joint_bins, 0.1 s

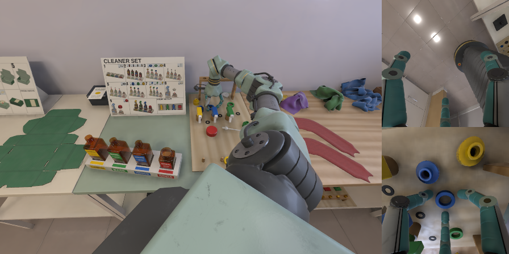R joints 39 72 -36 60 -137 104 -146, 398 -673 28, 0 0 -100, 8 -100 0, 55, tips 0 -36 146, 31 18 147, -31 18 147. L joints 131 85 -104 124 -127 142 -74, 304 429 276, 0 0 -100, 50 -87 0, 142, tips 0 82 147, 71 -41 147, -71 -41 147. Torso joints 353. Base. Head -52 47. Camera 73 -63 586, 41 -53 -74, -79 -61 0

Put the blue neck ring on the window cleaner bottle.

127 127 128 128 128 127 128 100 128 128 128 128 128 128 128 128 128 128 128 128 128 128 128 128 255 128 128 128 128 128 128 128 128 128 128 128 128 128 128 128
